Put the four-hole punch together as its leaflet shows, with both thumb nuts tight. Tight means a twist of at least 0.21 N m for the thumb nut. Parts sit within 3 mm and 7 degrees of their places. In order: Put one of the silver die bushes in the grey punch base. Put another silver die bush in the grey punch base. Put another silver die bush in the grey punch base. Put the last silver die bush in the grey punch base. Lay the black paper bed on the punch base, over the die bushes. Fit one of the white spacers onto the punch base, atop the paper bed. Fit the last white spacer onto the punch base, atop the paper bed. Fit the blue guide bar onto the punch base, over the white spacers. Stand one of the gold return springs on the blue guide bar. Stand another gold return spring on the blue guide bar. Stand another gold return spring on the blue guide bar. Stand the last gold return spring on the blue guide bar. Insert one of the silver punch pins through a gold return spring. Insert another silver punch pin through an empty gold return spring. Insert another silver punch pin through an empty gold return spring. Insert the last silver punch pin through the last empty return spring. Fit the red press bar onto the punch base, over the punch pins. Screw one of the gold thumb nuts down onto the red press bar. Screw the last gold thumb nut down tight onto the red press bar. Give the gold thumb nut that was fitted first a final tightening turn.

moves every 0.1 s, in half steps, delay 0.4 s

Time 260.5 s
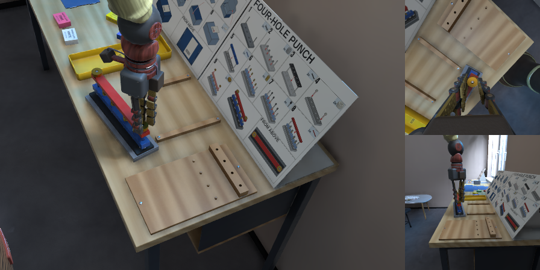C550 R483691418500600500445500416025e453530377

R500498496500606500514
R498498497500586500512
R498498497500562500500
R498498497500534500500
hold
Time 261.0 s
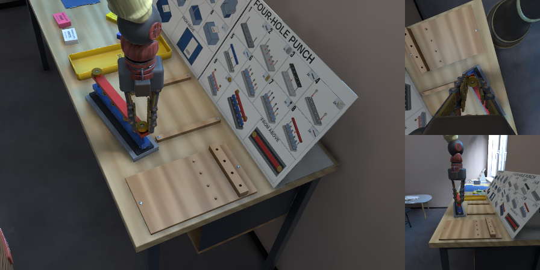C550 R483691418500600500400500501025e453530377

hold
hold
hold
R501496497
hold
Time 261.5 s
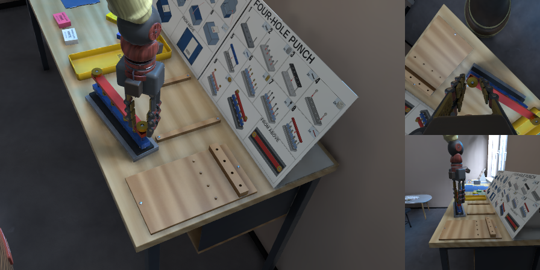C550 R483692418500600500405500530037e453530377

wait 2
R499496498500478500500
R501496497500452500500
R500496496500424500500
R500496496500404500500
R498496497500394500500
R499496498500392500500
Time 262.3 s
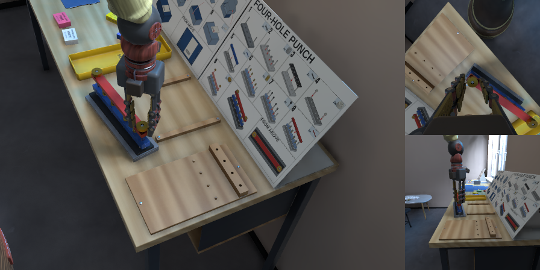C550 R483692418500600500401500513037e453530377

R501496497500392500500
R501496497500392500500
R500498496500392500500
R500496496500392500500
R500496496500392500500
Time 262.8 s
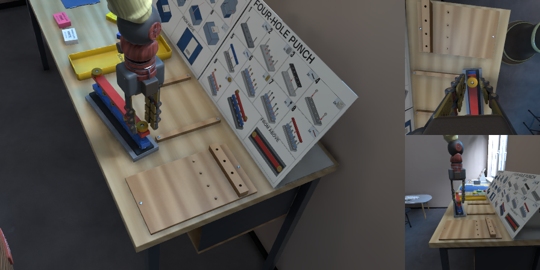C550 R483691418500600500432500427037e453530377

R499496498500392500500
R499498498500392500500
R499496498500392500500
R501496497500392500500
R501496497500392500500
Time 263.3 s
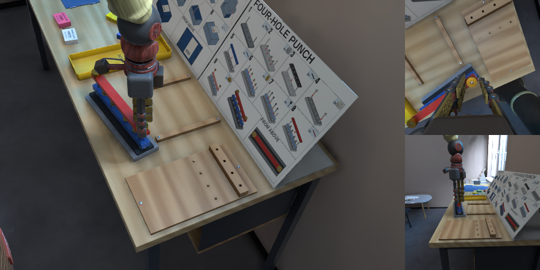C550 R483692418500600500525500403037e453530377

R501496497500392500500
R499496498500392500500
R499496498500392500500
R499496498500392500500
R499496498500392500500
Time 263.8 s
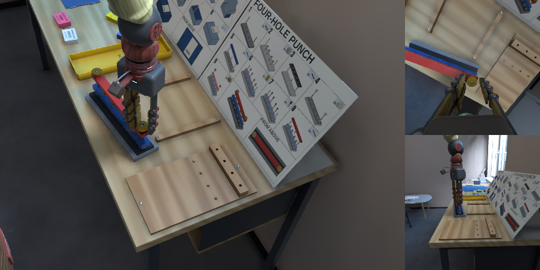C550 R483692418500600500595500470037e453530377

R499498498500390500500
R499498498500390500500
R499496498500392500500
R499496498502392499500
R498496497502392499500
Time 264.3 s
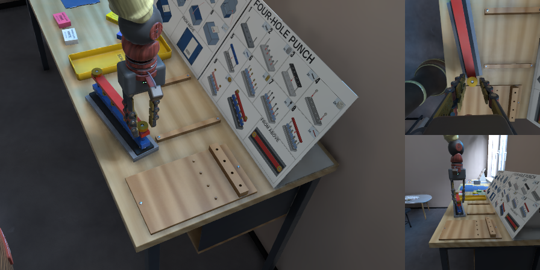C550 R483692418500600499576501565037e453530377

R498496497500392500500
R499496498500396500481
R499496498500414500500
R500496496500442500500
R500496496500490500500
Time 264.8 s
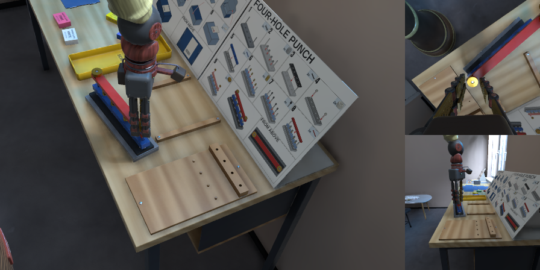C550 R483692418500600500486500599037e453530377

R501496497500536500500
R501496497500574500500
R501496497500598500500
R501496497500608500500
R501496497500608500490
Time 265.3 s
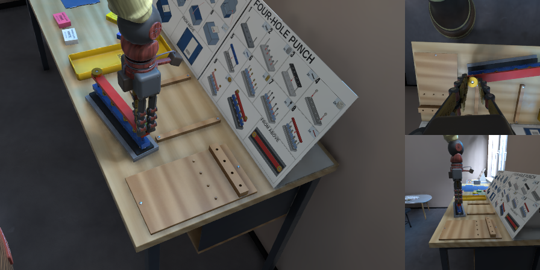C550 R483692418500600500456500590026e453530377

R501496497500608500500
R501496497500608500500
R501496497500610500500
R502496496500610500500
R502496496500608500500
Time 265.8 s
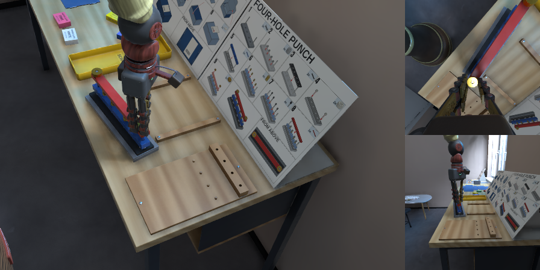C550 R483692418500600500548501588025e453530377

R501496494500608500500
R501496494500610500500
R501496494500610500500
R501496494500608500500
R501496494500608500500
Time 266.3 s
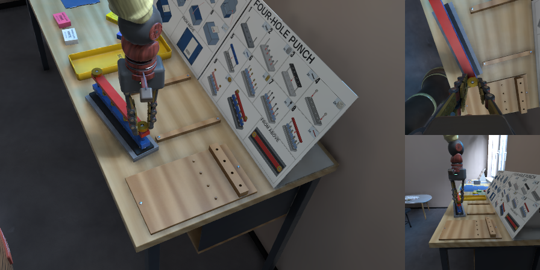C550 R483692418500600500600500506025e453530377

R501496494500608500500
R501496494500610500500
R501496494500610500500
R501498494500608500500
R501498494500608500500
